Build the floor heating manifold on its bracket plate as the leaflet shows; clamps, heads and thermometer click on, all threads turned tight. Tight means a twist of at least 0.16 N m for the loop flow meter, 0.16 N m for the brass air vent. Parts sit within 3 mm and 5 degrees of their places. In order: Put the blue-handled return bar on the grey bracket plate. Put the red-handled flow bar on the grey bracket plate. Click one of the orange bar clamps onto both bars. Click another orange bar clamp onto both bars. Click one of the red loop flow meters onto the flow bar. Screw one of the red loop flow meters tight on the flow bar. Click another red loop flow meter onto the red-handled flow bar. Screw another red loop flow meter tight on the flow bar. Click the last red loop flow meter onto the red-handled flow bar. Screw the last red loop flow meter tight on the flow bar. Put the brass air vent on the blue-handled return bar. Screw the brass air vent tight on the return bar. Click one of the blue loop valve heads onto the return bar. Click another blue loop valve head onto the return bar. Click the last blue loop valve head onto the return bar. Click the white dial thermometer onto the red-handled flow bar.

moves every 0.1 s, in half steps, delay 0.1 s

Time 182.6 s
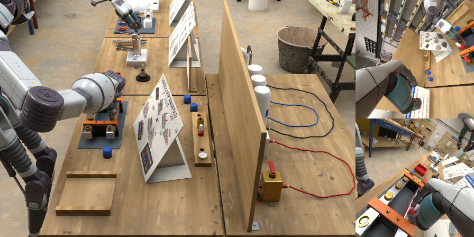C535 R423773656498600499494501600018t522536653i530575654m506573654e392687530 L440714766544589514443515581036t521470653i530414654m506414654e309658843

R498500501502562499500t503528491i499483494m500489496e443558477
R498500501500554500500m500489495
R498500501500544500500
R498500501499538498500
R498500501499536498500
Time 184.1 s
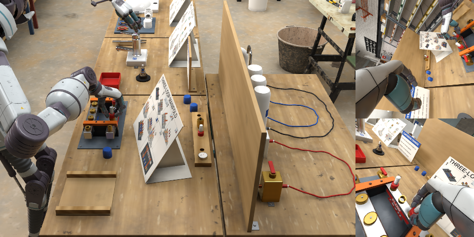C535 R423773657499600502589500545017t518536653i530574654m505573654e376713529 L440715766544589515443515581036t521470653i530414654m506414654e309658843

R500498500500514500500
R500500500500498500500
hold
hold
hold
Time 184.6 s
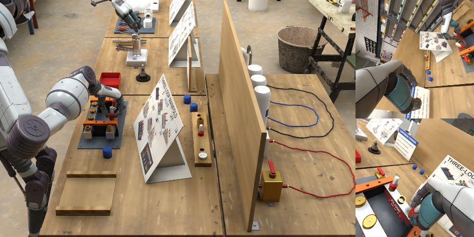C535 R423773657499600501591500542017t518536653i530574654m505573654e376715531 L440714766544589515443515581036t521470653i530414654m506414654e309658843

Rt508528491i499485494m502488494
R500500500500504500500
R500500500500518500500
R500498500500528500500
R500498500500520500500
Rt510528491
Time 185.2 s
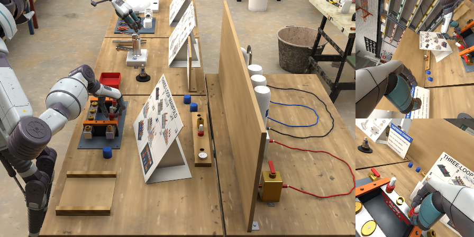C535 R424773657499600502595500531017t517536653i530574654m506574654e376718533 L440715766544589515443515581036t521470653i530414654m506414654e309658843

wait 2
Rt508520494i499490496m500491496
Rt502506499i500497499m500497499
Rt500499500i500501500m500501500
hold
Ri500501500m500501500
Rt501500500
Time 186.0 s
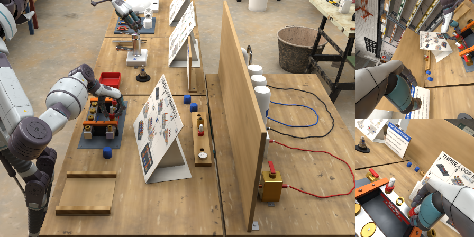C535 R424773657500600502596500529022t517534653i530576654m506576655e376719533 L440714766544589515443515581036t521470653i530414654m506414654e309658843

Rt500497500i500503500m500503500
Rt502494500i500508500m500510499
Rt503493500i500510500m500512499
Rt503498500i500507500m500507500
Rt502501500
Rt502502500
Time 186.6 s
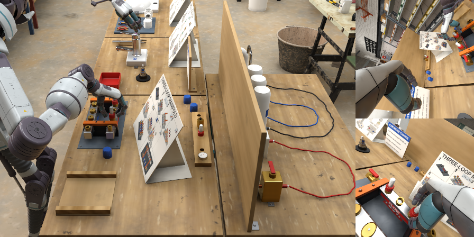C535 R424773657500600502596500529038t519527653i530586654m506587654e376719533 L440715766544589515443515581036t521470653i530414654m506414654e309658843

hold
hold
R501482502t500499500i500501500m500501500
R501462502e516482499
R500446500
R503440501
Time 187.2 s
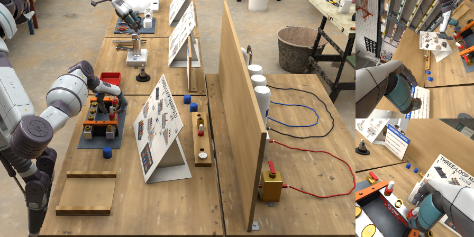C535 R424768657500600502596500529038t521528653i530587654m506587655e378718533 L440714766544589515443515581036t521470653i530414654m506414654e309658843

R517432515500500500500
R533428531501502497500
R550426542502508492500e559492546
R558428548506514487500e560496555
R563428548509518480500e555502558
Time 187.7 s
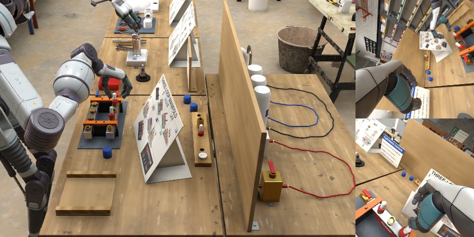C535 R432749664504600503597495525039t521528653i530587654m506587655e388714539 L440714766544589515443514581036t521470653i530414654m506414654e309658843

R564432545510520478500e549508559
R565434544512524478500e545508561
R569436542515526479500e544508562
R567444539514526482500e540508560
R565450532512524485500e536504558
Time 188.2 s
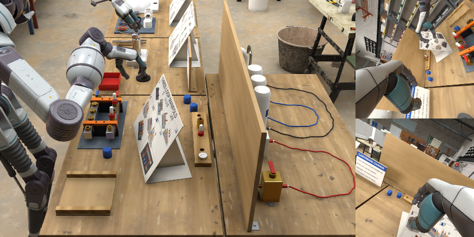C535 R450731676523597512597476503039t521528653i530587654m506588655e401715555 L440715766544589515443514581036t521470653i530414654m506414654e309658843

R556458526510520489500e530500548
R544470517507516493500e523500537
R536476513506514494500e519500531
R530480510504512495500e515498524
R516490507503506498500
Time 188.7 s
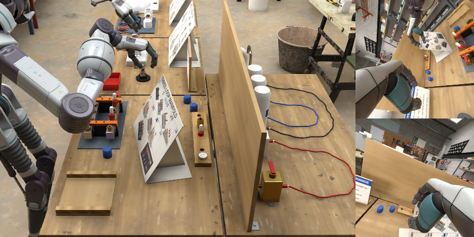C535 R463721681532594515594470485039t521528653i530587654m506588655e408715567 L440714766544589515443514581036t521470653i530414654m506414654e309658843

hold
hold
hold
hold
R500500500e511472491
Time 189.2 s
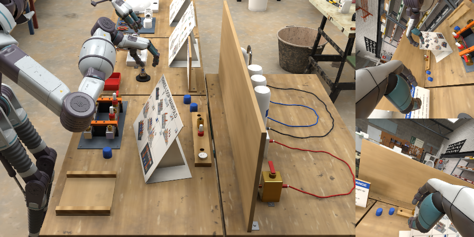C535 R464721682533593515594470483039t521528653i530587654m506588655e409715569 L440714766544589515443515581036t521470653i530414654m506414654e309658843

Re522444482
Re525430480
R500500500500500500500e523432483
Re519430486
Re519430488
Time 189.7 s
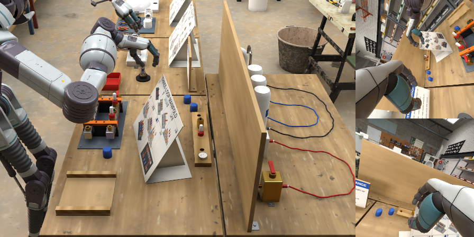C535 R465721682534593515593469483039t521528653i530587654m506588655e414702565 L440714766544589515443515581036t521470653i530414654m506414654e309658843

Re520428490
R498502501e517430494
Re516428495
Re514428496
Re513430499
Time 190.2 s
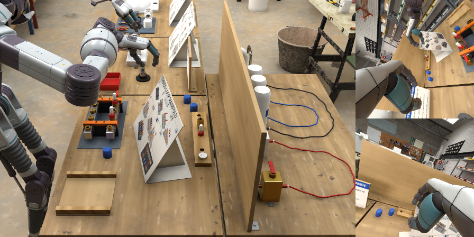C535 R465721682534593515593469483039t521528653i530587654m506588655e419683563 L440714766544589515443515581036t521470653i530414654m506414654e309658843

Re511426503
Re510426505
Re510426508
R499502498499500503500e509428511
R500498500e506424513
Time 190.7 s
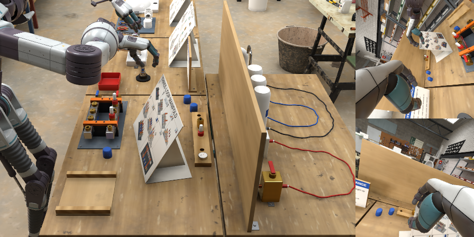C535 R465721682534593515593469483039t521528653i530587654m506588655e422664564 L440715766544589515443514581036t521470653i530414654m506414654e309658843

Re505426516
Re503426520
Re502426522
Re500422526
Re499426529
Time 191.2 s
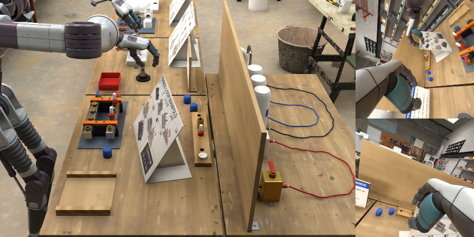C535 R465720682534593515594469483039t521528653i530587654m506588655e423645568 L440714766544589515443515581036t521470653i530414654m506414654e309658843

Re499426532
Re496426535
Re493432535
R500496500e494454525
Re498482508
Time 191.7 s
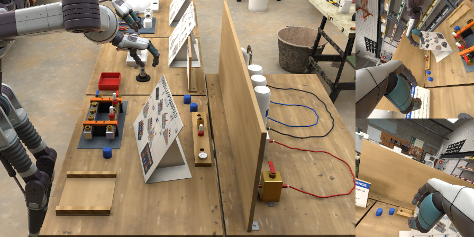C535 R465720682534593515593469483039t521528653i530587654m506588655e422626577 L440714766544589515443515581036t521470653i530414654m506414654e309658843

hold
hold
hold
R515492505502506499500
R530482510504510500500
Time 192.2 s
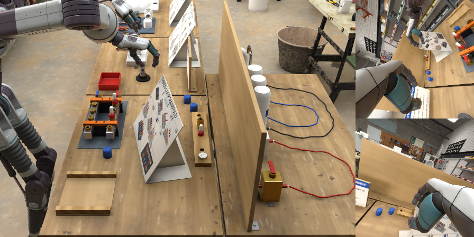C535 R465720682533593515594469483039t521528653i530587654m506588655e422623578 L440714766544589515443514581036t521470653i530414654m506414654e309658843

R542478511506514501500e504498514
R551478510507518500500e506494520
R565474509507522500500e508496524
R579472505507526500500e509502525
R591478495509530499500e510510524
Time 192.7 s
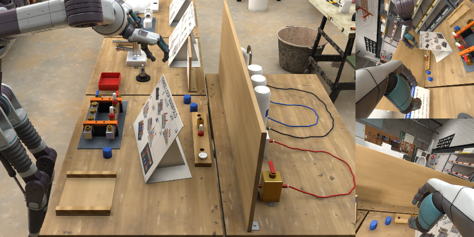C535 R479714685535592515589471466039t521528653i530587654m506588655e423623582 L440715766544589515443514581036t521470653i530414654m506414654e309658843

R598486486509530499500e512516523
R597506475510530501500e513526518
R593518463510530501500e513532513
R582530451507530500500e513536509
R573548443507530503500e514544508
